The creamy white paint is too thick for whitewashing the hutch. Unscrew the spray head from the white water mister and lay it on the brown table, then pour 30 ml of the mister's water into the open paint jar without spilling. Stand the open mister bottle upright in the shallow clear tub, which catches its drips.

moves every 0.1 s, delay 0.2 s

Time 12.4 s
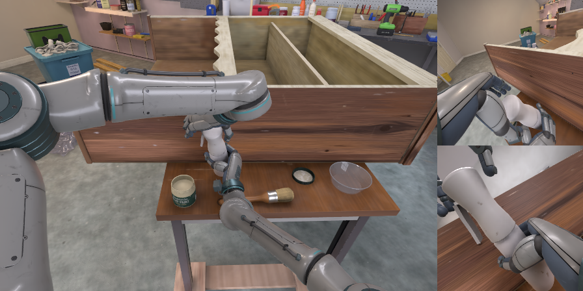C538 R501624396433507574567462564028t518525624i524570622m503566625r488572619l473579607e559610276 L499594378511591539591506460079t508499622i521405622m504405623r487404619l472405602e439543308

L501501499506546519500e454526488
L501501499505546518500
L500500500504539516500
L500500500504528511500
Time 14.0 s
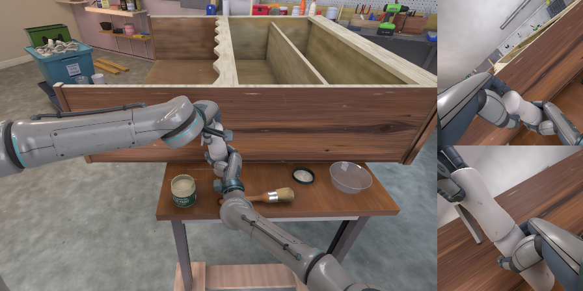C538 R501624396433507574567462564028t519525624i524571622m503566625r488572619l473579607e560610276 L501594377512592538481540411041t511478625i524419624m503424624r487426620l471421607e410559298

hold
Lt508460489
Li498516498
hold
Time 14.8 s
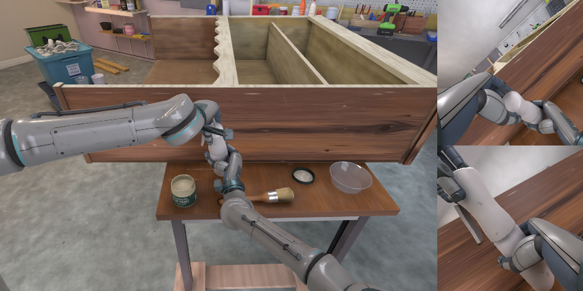C538 R501624396433507574567462564028t519525624i524570622m503566625r488572619l473579607e560610276 L501594377512592537480539410039t512478627i524422624m504427625r488437619l472426608e410558298

L500499501496457481500
L500499501496453480500e544475515
L500499500496452480500
L500500500496451480500
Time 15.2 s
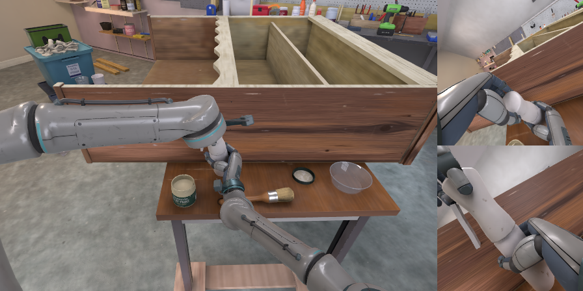C538 R501624396433507574566462564028t518525624i524570622m503566625r488572619l473579607e560610276 L500594377513592537521534408039t512478627i524423624m504427625r488437619l472426608e421549302

L500500501496452481500
L500500500495452481500
L499500500495451481500
L499500500495452481500
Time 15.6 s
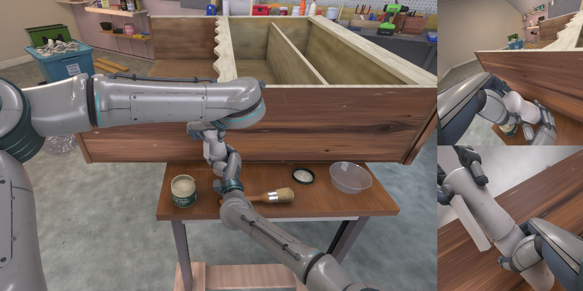C538 R500624396433507573566462565028t519525624i524570622m503566625r488572619l473579607e559610276 L500594377513591538588507452039t511478627i524423624m504427625r488437619l472426608e438543307

L500500500494452481500
L499500500494451481500
L499500500494451481500
L499501499493453481500e503520512
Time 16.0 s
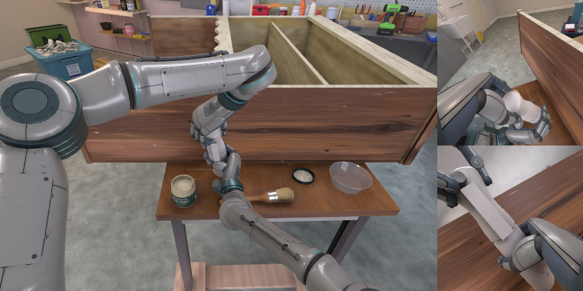C538 R500624396433507574566462565028t519525624i524570622m503566625r488572619l473579607e559610276 L500594377513591539595477521039t512478627i524422624m504427625r488437620l472426608e450545312

L499500499493452481500
L499499499492451481500
L499499498492453481500
L498497497493462484500
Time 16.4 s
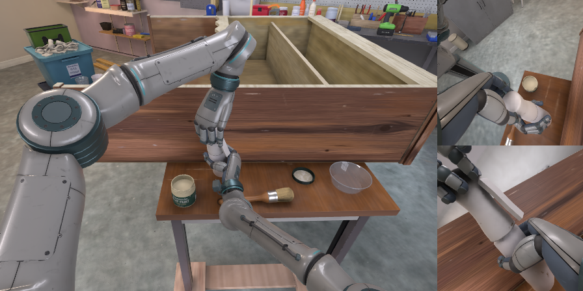C538 R500624396433507574566462564028t519525624i524570622m503566625r488572619l473579607e559610276 L500594377513591540548459578039t512478627i524422624m504426625r488437620l472426608e451553316

L498496497495473489500
L499496497497485494500
L500497497
L500499497498499500500
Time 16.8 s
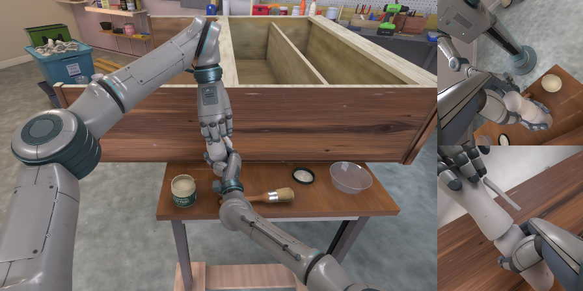C538 R500624396433507574567462564028t519525625i524570622m503566625r488572619l473579607e560610276 L500593377512591540488461592039t513478627i524422624m504427625r488437619l472426608e443561318

hold
hold
L500496497499503502500
L499492496500507503500
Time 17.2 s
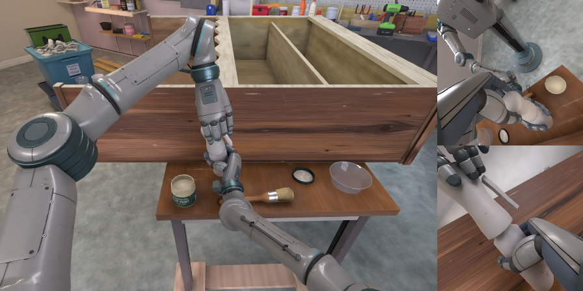C538 R500624396433507574567462564028t519525625i524570622m503566625r488572619l473579607e559610276 L500592376512591540483462591039t513478627i524422624m504427625r488437619l472426608e442562318

L496488497501515506500
L491486501502523509500
L485490509503529511500
L479496517503532512500
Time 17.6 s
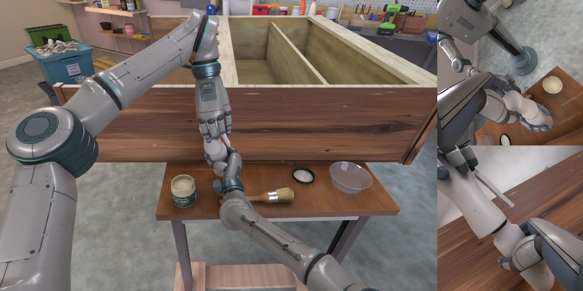C538 R501624396433507574567462564028t519525624i524570622m503566625r488572619l473579607e560610276 L499589376513591539497461592039t515477627i524421624m504426625r488437619l472426608e444558317

L476498521503533513500
L475499521503533513500
L474503520502534513500
L474508520501534513500
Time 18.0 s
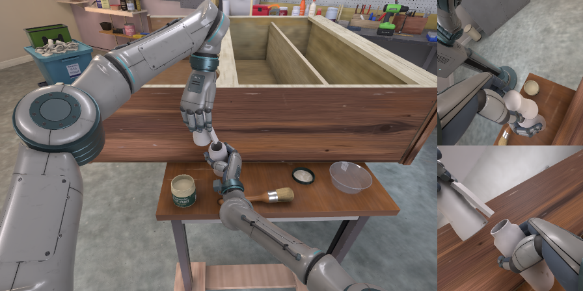C538 R501624396433507574567462564028t519525624i524570622m503566625r488572619l473579607e560610276 L490587382514592536545461581039t515477627i524421624m504426625r488437619l472426608e453549314

L473514520499535512500
L472520520497534512500
L472522519497534512500
L475523518497534511500
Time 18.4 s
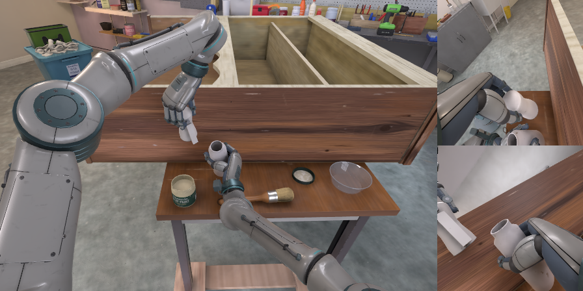C538 R501624396433507574567462564028t519525624i524570622m503566625r488572619l473579607e560610276 L479590391514595529585473546039t515477627i524421624m504426625r488437619l472426608e452548314

L482532515496534509500
L491541511495532507500
L497547508494531506500
L500548507494530505500
